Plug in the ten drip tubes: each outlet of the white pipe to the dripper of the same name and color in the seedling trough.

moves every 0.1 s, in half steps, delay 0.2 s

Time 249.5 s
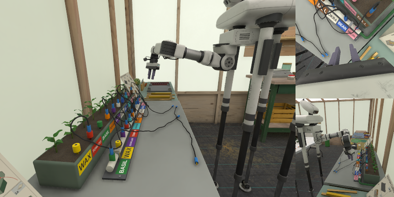C516 R504546548484597483425499566030e528493470

R593524459529488474500e523560402
R589540463531488475500e530570403
R581558465531488475500e537590405
R572568469531488475500e548600405
R561578475532488477500
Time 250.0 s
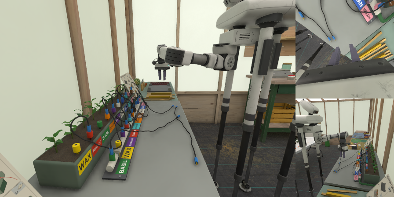C516 R529550538507599511418499558030e535509441

R552586479532488477500
R541592485533490479500
R532596488532490482516
R523598493532488482500e596612454
R518598496532488482500e598602466
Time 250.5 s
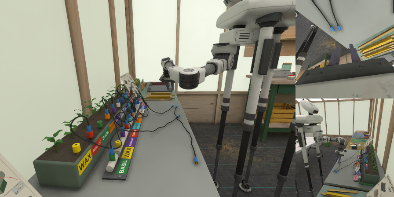C516 R542569532521590537413500549030e549533424

R510586498529490485500
R506570500524492489500
R502548499516496492500
R502530499509498497500
R500514500504498499500
